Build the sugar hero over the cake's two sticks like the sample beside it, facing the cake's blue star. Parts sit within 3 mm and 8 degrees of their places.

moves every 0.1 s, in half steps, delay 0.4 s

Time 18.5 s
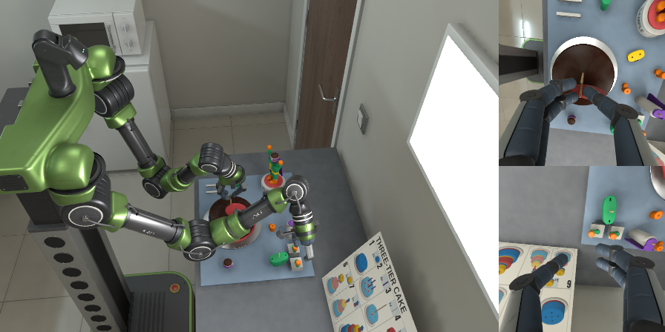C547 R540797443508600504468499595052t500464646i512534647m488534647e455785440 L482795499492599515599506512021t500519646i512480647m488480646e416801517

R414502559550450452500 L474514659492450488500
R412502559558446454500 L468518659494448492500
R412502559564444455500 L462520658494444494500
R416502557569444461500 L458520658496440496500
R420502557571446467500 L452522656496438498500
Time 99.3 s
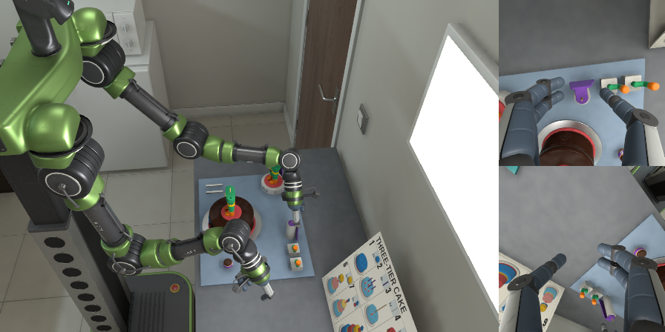C547 R504801408500600501421499561045t500468646i512531646m488531646e409777424 L542811486521598502489505401052t500535646i512467647m488466647e448751521

hold
L500524502
L500546502498498500500
L500558504
L498550504
L498532502
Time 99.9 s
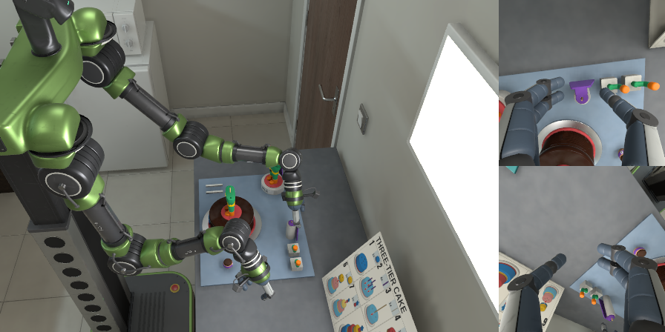C547 R504801409500600501421499561045t500468646i512531646m488531646e409777424 L542812486521598502489505401052t500535646i512467647m488466647e448751521

hold
L496502500
hold
L496498502
hold
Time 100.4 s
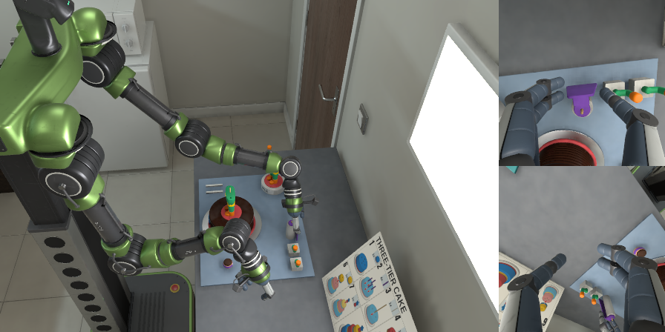C547 R504801409500600501421499561045t500468646i512531646m488531646e409777424 L543822486520598502490504401052t500535646i512467647m488466647e450750521

hold
hold
hold
L496496502
hold
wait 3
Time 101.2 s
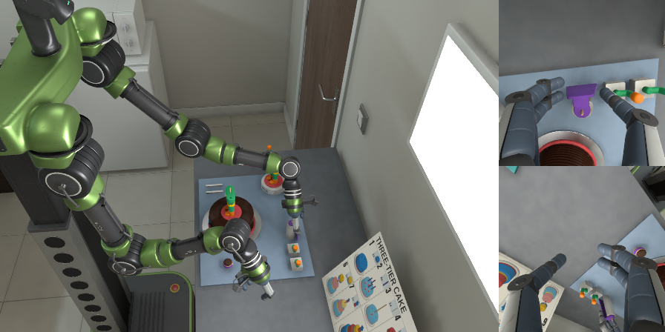C547 R504801409500600501421499561045t500468646i512531646m488531646e409777424 L543822486521598502490504401052t500535646i512467647m488466647e450750521

L496500502
L496500502502500500500
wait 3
Lt500497501m500502501
Lt500498501
Lt500498501
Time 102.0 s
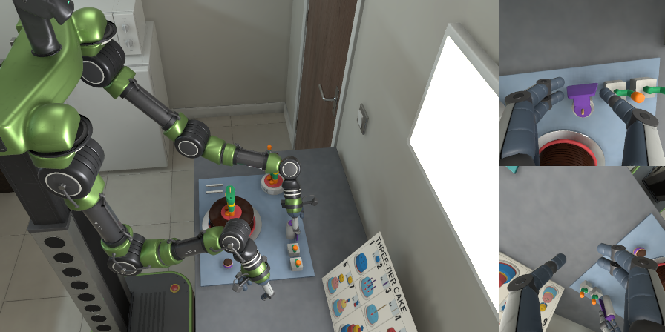C547 R504801409500600501421499561045t500468646i512531646m488531646e409777424 L543822486520598503490505401052t500535646i512467647m488466647e449750521

Lt500497501m500503500
Lm500503500
Lt500496500m500503500
Lt500496500m500503500
Lt500496500m500503500
Lt500496500m500503500
Lt500496500m500503500
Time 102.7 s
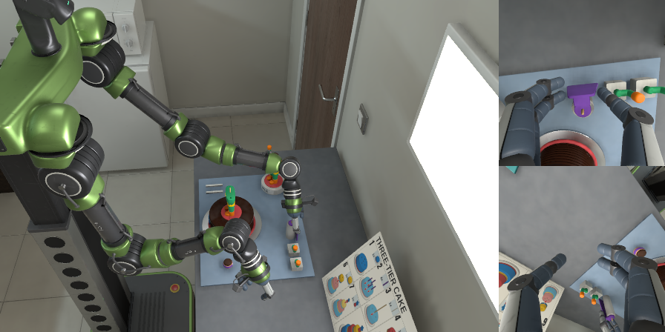C547 R504801409500600501421499561045t500468646i512531646m488531646e409777424 L543822487520598503490505401045t500531647i512467647m488470648e449750521

Lt500496500
Lm500504500
hold
hold
hold
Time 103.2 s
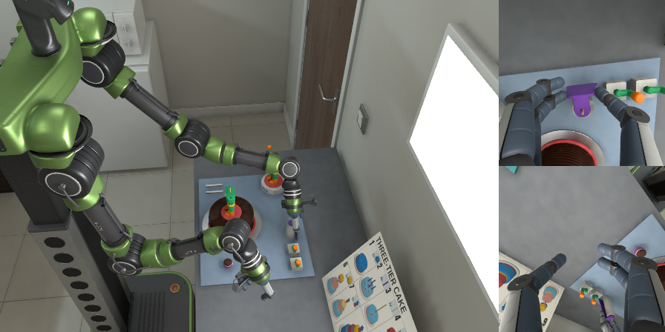C547 R504801408500600501421499561045t500468646i512531646m488531646e409777424 L543822486520598503490505401041t500527648i512467647m488471648e449750521

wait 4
L496496502
L496490502
L496482502
L498472502
L498460500
L498444500
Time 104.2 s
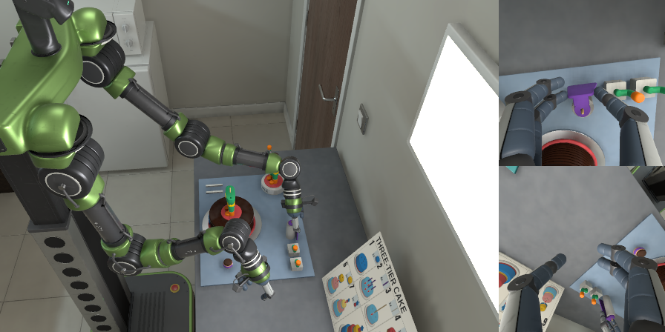C547 R504801408500600501421499561045t500468646i512531646m488531646e409777424 L542821487520598503490505401040t500526648i512467647m488472648e449750521

L496424502
L490396504
L482374507500502498500
L462370511
L441384518
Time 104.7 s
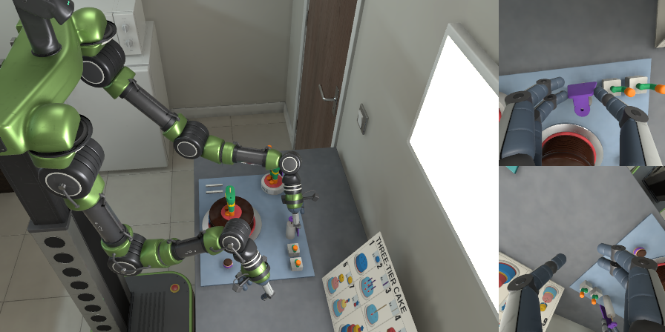C547 R504801409500600501421499561045t500468646i512531646m488531646e409777424 L542812486521598503490505401040t500526648i512467647m488472648e448751521

L419410525
L399434532500500500500
L381458537
L369474541500502500500
L360484543
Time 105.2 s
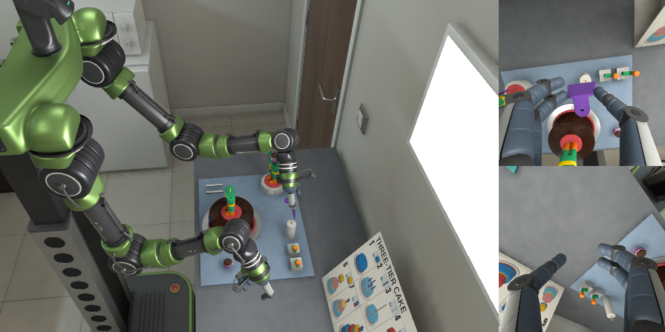C547 R504801408500600501421499561045t500468646i512531646m488531646e409777424 L534787489522597502489505401039t500526648i512467647m488472648e442757522

L360490543
L383508535500500500500
L415522525
L452524514
hold
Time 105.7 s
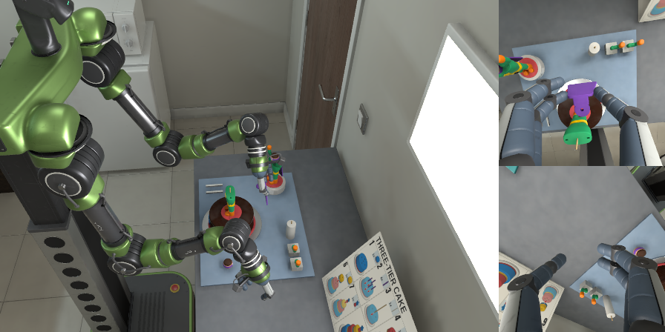C547 R504801409500600501421499561045t500468646i512531646m488531646e409777424 L507781497523597502488505401039t500526648i512467647m488472648e423769528

hold
hold
hold
hold
hold
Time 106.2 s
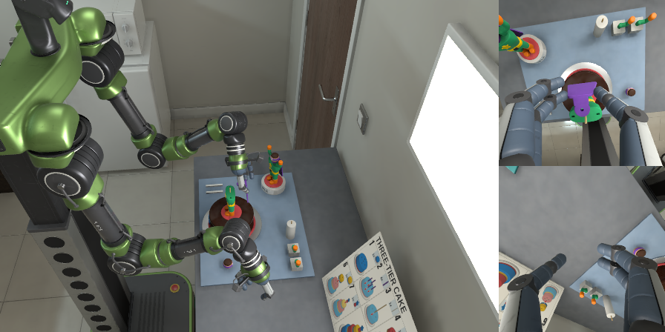C547 R504801409500600501421499561045t500468646i512531646m488531646e410777424 L496784501523597502489505401039t500526648i512467647m488472648e412773530

hold
L498500500
hold
hold
hold
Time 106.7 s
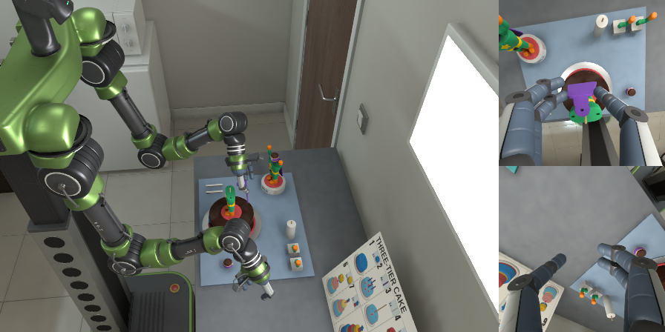C547 R504801409500600501421499561045t500468646i512531646m488531646e409777424 L496784500523597502489505401039t500526648i512467647m488472648e413773530

L478500497502500504500
L460502496502502508500
L450506494502502510500
L454510496502502508500
L468508497502500506500
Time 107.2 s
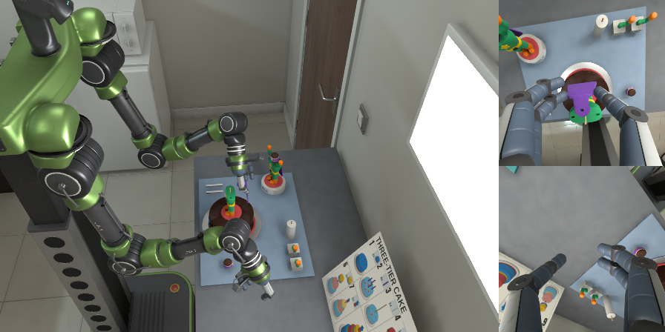C547 R504801409500600501421499561045t500468646i512531646m488531646e409777424 L496784500522597502489505401039t500526648i512467647m488472648e412774530

hold
hold
hold
L498500500498500502500
L498502500498500504500
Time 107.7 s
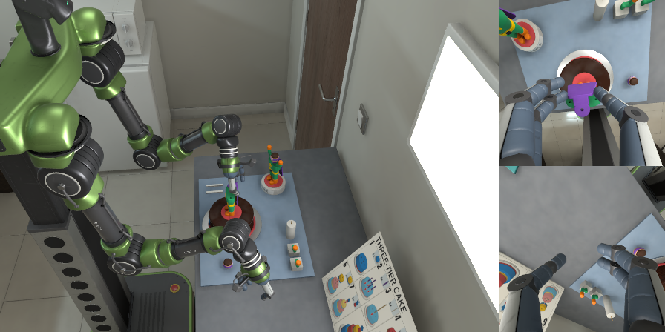C547 R503801409500600501421499561045t500468646i512531646m488531646e409777424 L488786499517598504488506401039t500526648i512467647m488472648e408775530

L498506500
L498512500
L498516500
L498520502
L498522502
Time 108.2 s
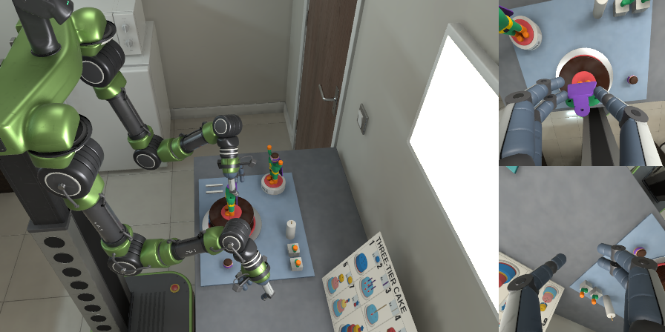C547 R504801409500600501421499561045t500468646i512531646m488531646e409777424 L488786499515599503487505401039t500526648i512467647m488472648e409775530

L498520502
L498512500
hold
L498500500
hold
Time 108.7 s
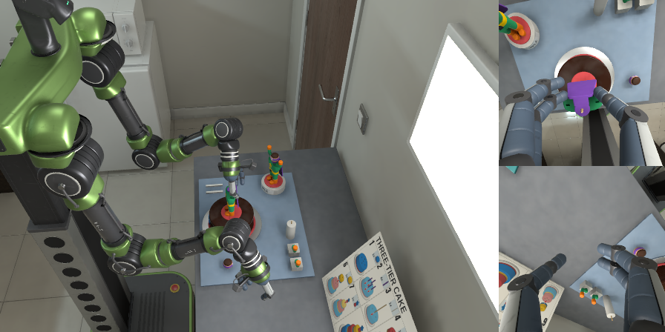C547 R504801409500600501421499561045t500468646i512531646m488531646e409777424 L488791499515599503487505401039t500526648i512467647m488472648e407775530

hold
Lt500499500m500501500
Lt500499500m500500501
Lt500502500i500498500m500498500
Lt500503500i500497500m500497500
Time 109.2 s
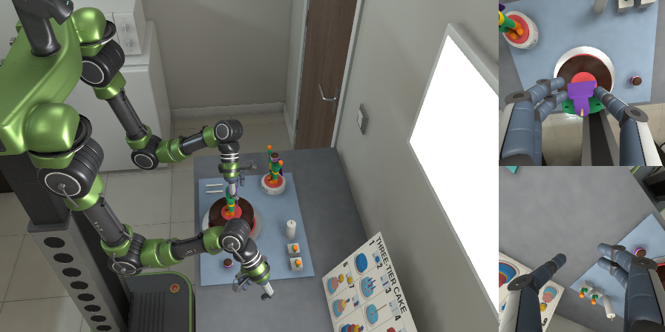C547 R504801409500600501421499561045t500468646i512531646m488531646e409777424 L488791499515599503487505401039t500526648i512467647m488472648e406775530

Lt500505500i500495500m500496499
Lt500511499i500492500m500493499
Lt500508498i500496500m500496498
Lt500504498i500500499m500499499
Lt500499499i500504500m500501499
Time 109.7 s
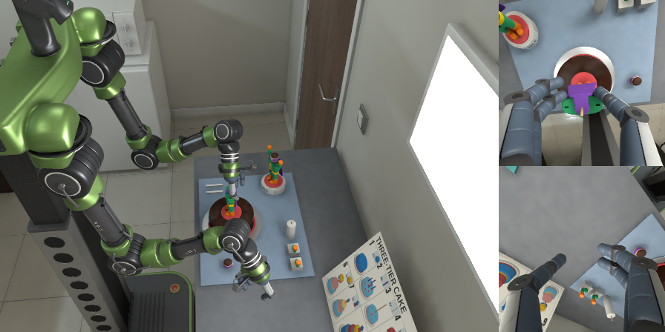C547 R504801409500600501421499561045t500468646i512531646m488531646e409777424 L488791499515599503487505401045t500529648i512464647m488469649e406775530

Li500506500
Li500505500
Li500504500
hold
hold
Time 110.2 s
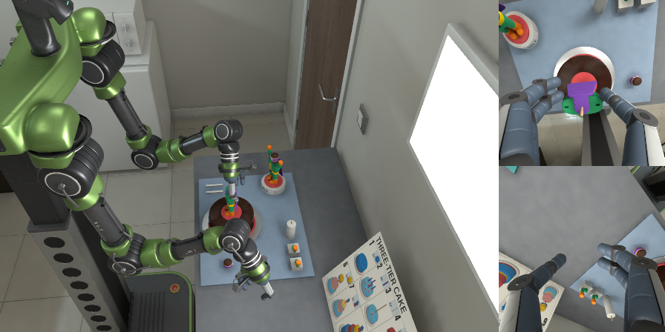C547 R504801409500600501421499561045t500468646i512531646m488531646e409777424 L488791499515599503487505401053t500535646i512463647m488466647e406775530

L500480500
L504462496498502496500
L515442475498508490500
L520442453495518484500
L507470420496532488500
L486510392498542496500
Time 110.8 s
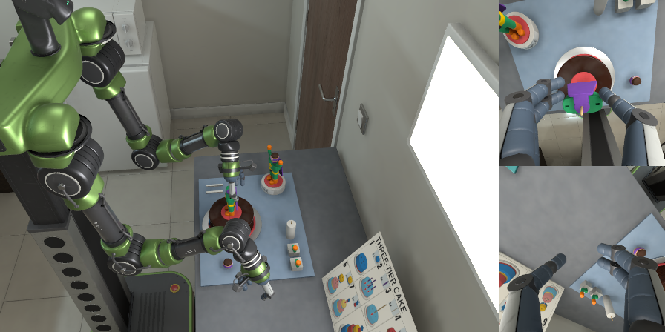C547 R504801409500600501421499561045t500468646i512531646m488531646e409777424 L488789499516599503487505401051t500535646i512467647m488467647e408775530

L471540377500550504500
L465556373502554506500
L465566377502556508500
L465576383504554510500
L464594401507550514500
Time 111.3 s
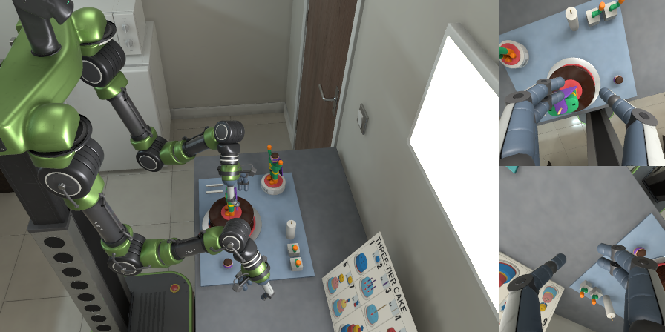C547 R504801409500600501421499561045t500468646i512531646m488531646e409777424 L489785481521598497465504407051t500535646i512467647m488467647e413773525

L463608421509546518500
L466622451511534522500
L473622473511522522500
L484610489
L494586494504500508500
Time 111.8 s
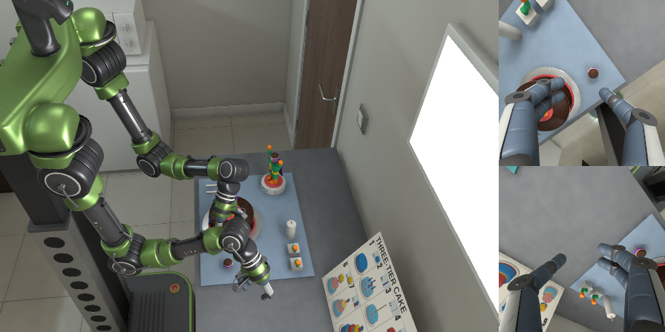C547 R504801408500600501421499561045t500468646i512531646m488531646e409777424 L482804457510599495431504427051t500535646i512467647m488467647e416770516

L498554498
hold
hold
hold
hold
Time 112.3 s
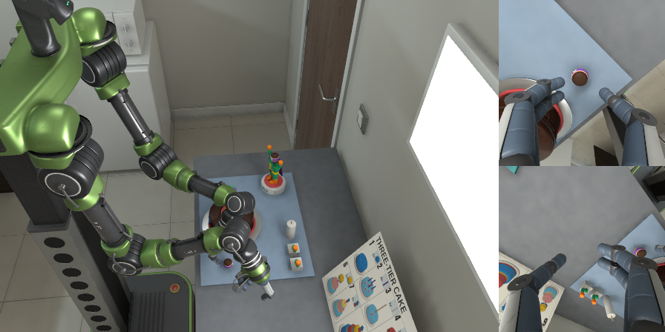C547 R504801408500600501421499561045t500468646i512531646m488531646e409777424 L478826453499600500425500434051t500535646i512467647m488467647e419768512

L502522502498500498500t500497499i500502500m500502500
L504544504498502498500t500496499
L502556504t500498500
L500550502t500497500i500502500m500503500
L498532502t500501500i500501500m500501500
Lt500501500
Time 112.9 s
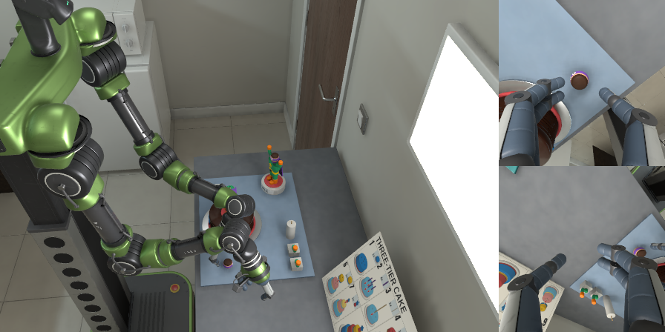C547 R504801408500600501421499561045t500468646i512531646m488531646e409777424 L479828453500600500425500433048t500533646i512468647m488467647e419768512

Lt500501500
hold
L498500502
hold
hold
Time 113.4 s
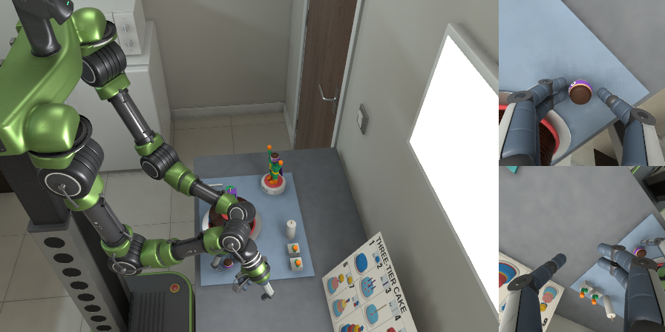C547 R504801408500600501421499561045t500468646i512531646m488531646e409777424 L479836453500600499425500434045t500532645i512469647m488469647e420768511

Lt500495500i500505500m500505500
hold
Lt500495500i500505500m500506500
Lt500495500i500505500m500506500
Lt500495500i500505500m500506500
Lt500495500i500505500m500506500
Lt500495500i500505500m500506500
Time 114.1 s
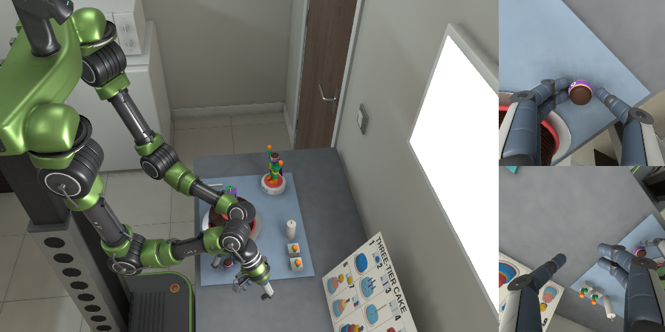C547 R504801408500600501421499561045t500468646i512531646m488531646e409777424 L479837453500600499425500434036t500527645i512474647m488474647e420767511

Lt500499500i500501500m500502500
Lt500497499i500502499m500503499
hold
Lm500502499
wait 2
L492480506500510500500
L488460508500524498500
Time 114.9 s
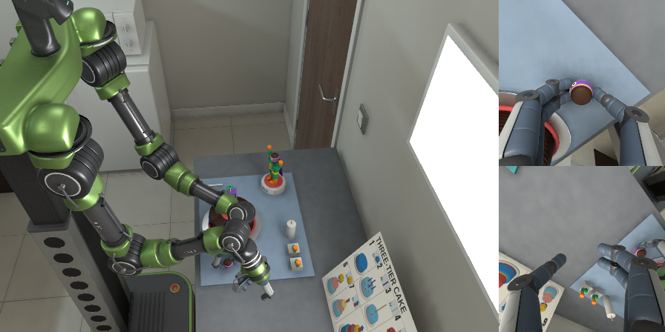C547 R504801408500600501421499561045t500468646i512531646m488531646e409777424 L479837453500600499425500434027t500523645i512479646m488479647e420767511

L494444506496546488500
L508438502489562474500
L530436491484568461500
L549436482480570449500
L561436480484570443500
L563436486490570438500
L562436496498570440500
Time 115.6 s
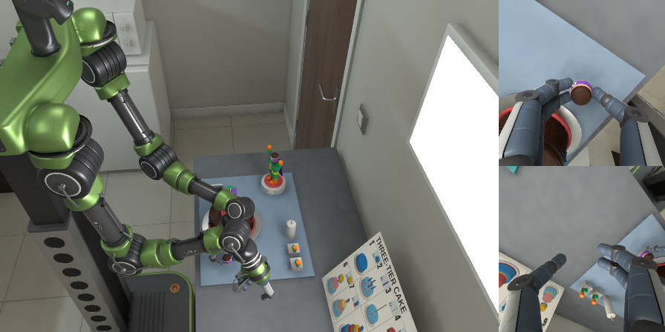C547 R504801408500600501421499561045t500468646i512531646m488531646e409777424 L480828454509599494410506457026t500523645i512479646m488479647e418769512

L556436508506572440500
L553436520516572443500
L545438530524572445500
L540440539534572451500
L532444549540572454500
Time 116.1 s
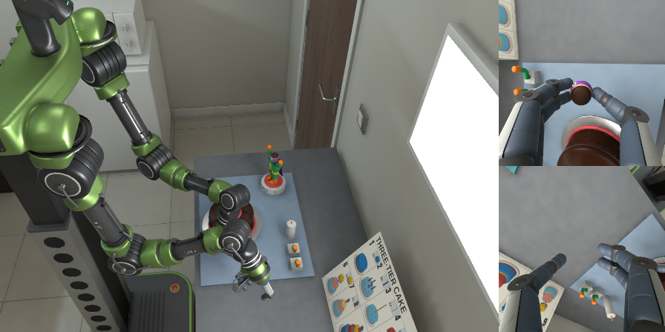C547 R504801408500600501421499561045t500468646i512531646m488531646e409777424 L494814450541587473410544505026t500523645i512479646m488479647e416770513

L522446557547572462500
L512450564553572468500
L503452570557572476500
L491456574559570484500
L479460579560570494500
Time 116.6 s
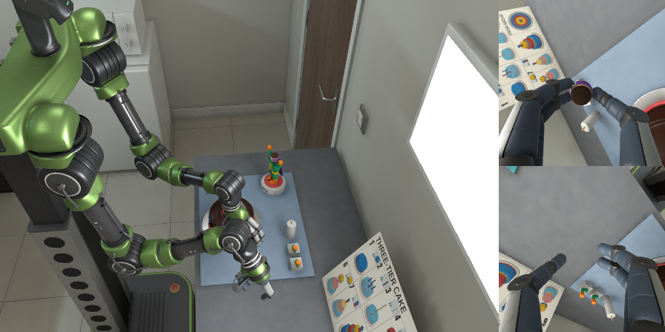C547 R504801408500600501421499561045t500468646i512531646m488531646e409777424 L504801457554576463449564557026t500523645i512479646m488479647e414771515

L469462579560570504500
L459462580560572512500
L451462578559574518500m500503499
L445460578553574524500
L443458576549576528500
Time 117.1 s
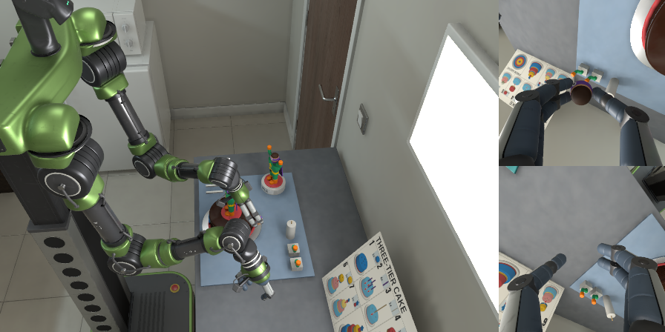C547 R504801408500600501421499561045t500468646i512531646m488531646e409777424 L503791473545583469499536593026t500523645i512479646m488479647e411772517

L443452574543578530500
L447452570537578531500
L458470556527570527500
L469494537519558521500
L483506519511538514500
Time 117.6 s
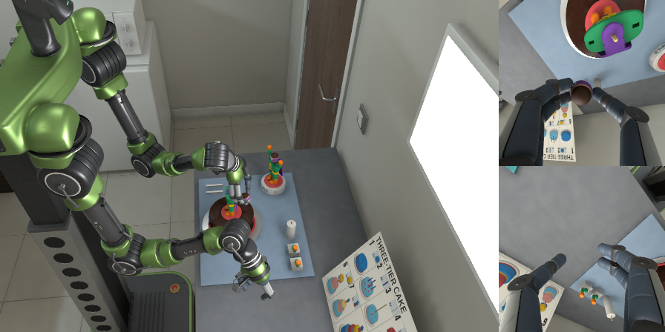C547 R504801408500600501421499561045t500468646i512531646m488531646e409777424 L492783490518597487549502587026t500523645i512479646m488480647e410773520

L490506508
hold
hold
hold
L486504503
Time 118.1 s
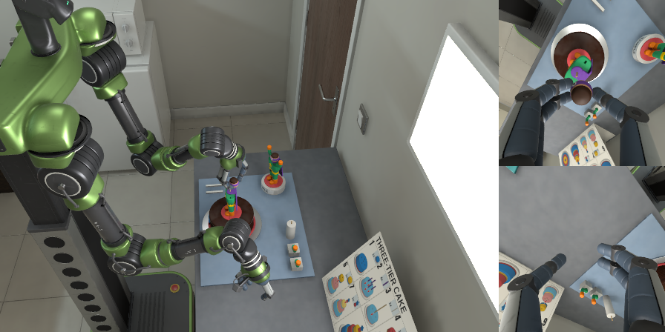C547 R504801409500600501421499561045t500468646i512531646m488531646e409777424 L485779499499600500581501559026t500522645i512479646m488480647e409774522

L474508505500502500500
L474508505
hold
hold
hold
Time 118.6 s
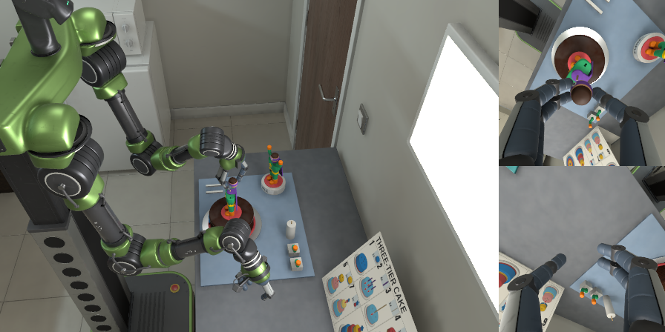C547 R504801408500600501421499561045t500468646i512531646m488531646e409777424 L483780499499600500582501557026t500522645i512479646m488480647e407774522

hold
hold
L498506500498500502500
L498514500498502502500
L498520502
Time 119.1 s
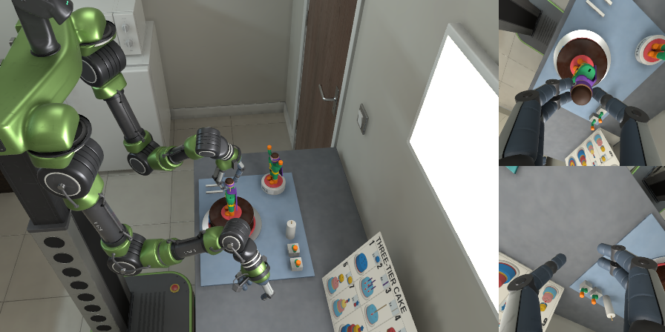C547 R504801409500600501421499561045t500468646i512531646m488531646e410777424 L481781500499600500582501557026t500522645i512479646m488480647e406775523

L498522502
L496524502
L498522500
L498516500
hold
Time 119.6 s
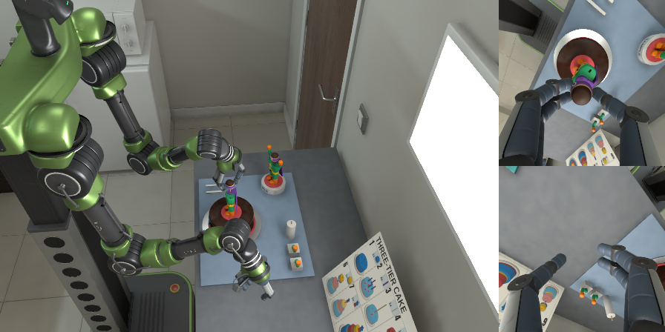C547 R504801409500600501421499561045t500468646i512531646m488531646e409777424 L481784500497600500583502556026t500522645i512479646m488480647e404775524

hold
hold
hold
Lt500499500i500501500m500501500
Lt500501500i500500501m500501500
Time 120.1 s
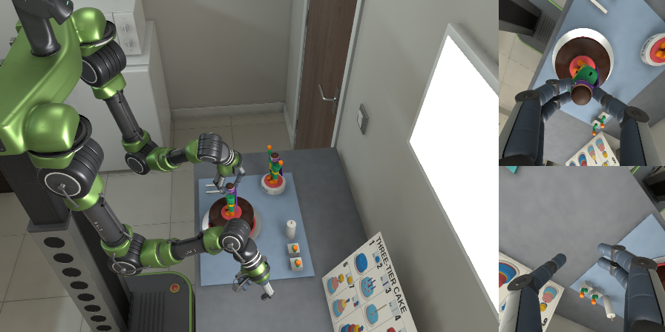C547 R504801409500600501421499561045t500468646i512531646m488531646e409777424 L481787500497600500583502556026t500522645i512479646m488480647e403776525

Lt500502500i500498500m500498500
Lt500503500i500497500m500497500
Lt500504500i500496500m500495500
Lt500506500i500493500m500492500
Lt500505500
hold
Li500498500
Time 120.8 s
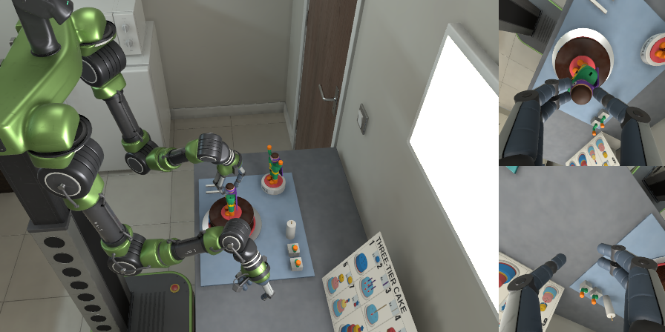C547 R504801409500600501421499561045t500468646i512531646m488531646e409777424 L481787500498600500583502556032t500526646i512476647m488477647e403776525

Lt500501500
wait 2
L498476500
L502454498500502500500
L520428487500510500500
L543424472500518500500
L572464453500528500500
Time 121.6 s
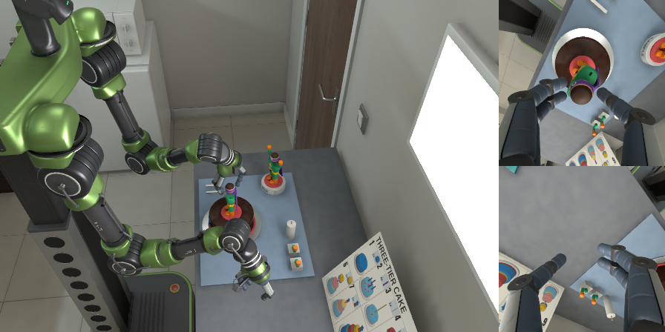C547 R504801409500600501421499561045t500468646i512531646m488531646e409777424 L481787500497600500583502556043t500531646i512471647m488470647e403775524

L596516438500536500500
L607558430500542498500
L609574428498544498500
L609580430498546496500
L607582430498546496500
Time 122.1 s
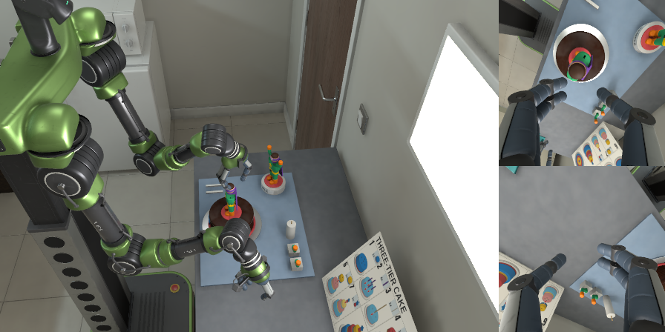C547 R504801409500600501421499561045t500468646i512531646m488531646e410777424 L490776494497600500589502546043t500531646i512471647m488470647e416771518

L603580432498544496500
L598576436496542496500
L590568442496536496500
L582562447496530496500
L574556453498524496500
